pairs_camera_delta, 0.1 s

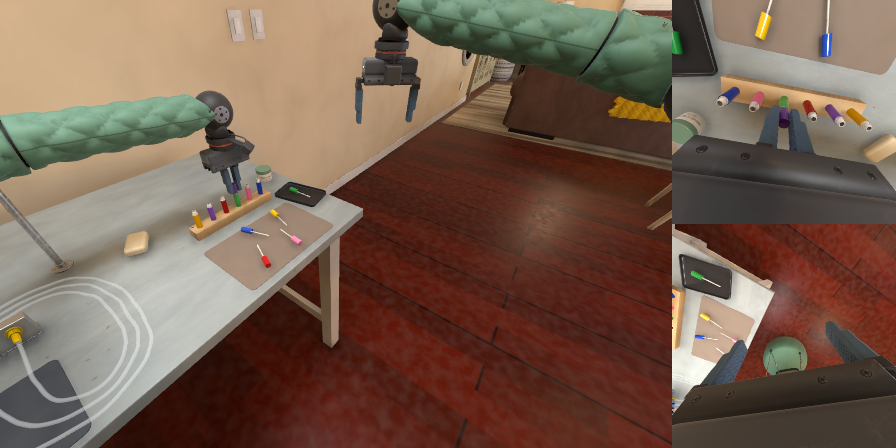R 115 -256 660, 0 79 62, 100 -5 6, 110. L -289 -104 784, 1 79 62, -63 48 -60, 14. Camera 493, 0 -78 -62

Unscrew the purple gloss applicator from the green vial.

R: position x=+0 y=+0 z=+0 rotation rx=+0.1 ry=+0.0 rz=+0.0 | L: position x=+0 y=+0 z=+0 rotation rx=+0.0 ry=-20.7 rz=-15.7 grip=-5
